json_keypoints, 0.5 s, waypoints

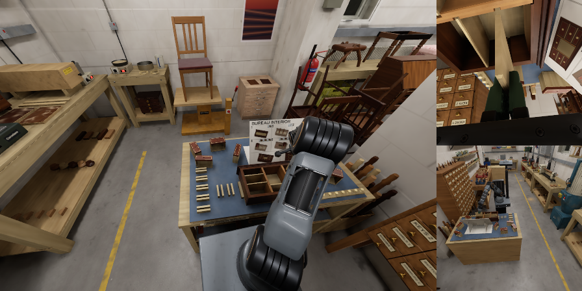R 431 -372 955, -3 -39 -92, 100 -6 0, 5. Base. Head -11 45. Camera 21 150 1562, 70 -14 -70, -19 -98 0
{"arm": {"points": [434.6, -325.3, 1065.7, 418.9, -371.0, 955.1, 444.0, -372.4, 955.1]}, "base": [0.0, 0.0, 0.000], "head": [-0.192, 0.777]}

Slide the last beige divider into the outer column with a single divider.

{"arm": {"points": [434.4, -324.9, 1045.5, 421.3, -370.9, 935.0, 441.3, -372.0, 934.9]}, "base": [0.1, 0.0, 0.000]}
